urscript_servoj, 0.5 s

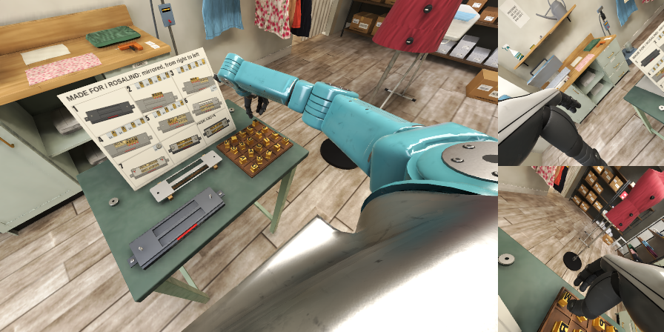R joints 71 37 -61 62 30 -101 103, 587 -440 70, 0 0 -100, 4 -100 0, 26, tips 15 26 125, 24 68 125, 7 67 125. L joints 105 56 -51 93 75 -105 30, 504 352 420, 0 0 -100, -100 0 0, 96, tips 15 12 123, 21 -106 124, 4 -106 125. Torso joints 328. Base. Head -38 52. Camera 120 -46 517, 49 -38 -79, -61 -79 0
servoj([1.2329, 0.6480, -1.0574, 1.0778, 0.5277, -1.7633, 1.7916]) # right
rq_move(186) # right
set_thumb([0.015, 0.026, 0.125]) # right
set_index([0.024, 0.068, 0.125]) # right
set_middle([0.007, 0.067, 0.125]) # right
servoj([1.8281, 0.9784, -0.8845, 1.6318, 1.3077, -1.8396, 0.5235]) # left
rq_move(0) # left
set_thumb([0.015, 0.012, 0.123]) # left
set_index([0.021, -0.106, 0.124]) # left
set_middle([0.004, -0.106, 0.125]) # left
set_torso([0.328])
set_base([0.000, 0.000, 0.0000])
set_head([-0.6603, 0.9061])

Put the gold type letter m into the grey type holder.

servoj([1.2035, 0.6196, -1.0606, 1.0165, 0.5087, -1.7159, 1.8072]) # right
rq_move(187) # right
set_index([0.024, 0.067, 0.125]) # right
servoj([1.8271, 0.9786, -0.8843, 1.6327, 1.3070, -1.8394, 0.5243]) # left
set_base([0.000, 0.000, -0.0001])
set_head([-0.6581, 0.9054])
